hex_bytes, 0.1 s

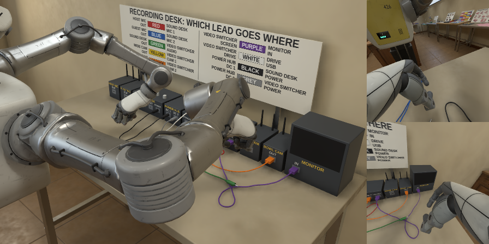R 140 518 876, -6 91 42, 99 0 12, 10, tips 17 32 122, 18 69 124, 7 47 80, -11 43 71. L -224 632 1250, -28 91 32, 75 0 66, 7, tips 17 -34 123, 18 -68 124, 7 -46 80, -10 -43 72. Base. Camera 1609, 0 45 89, 100 0 0

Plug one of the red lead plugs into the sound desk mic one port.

800800800800800800E7B80080080080080080080080080080080080078F8668168AC8096BFEE0800800800800800800800800800800800800800800800
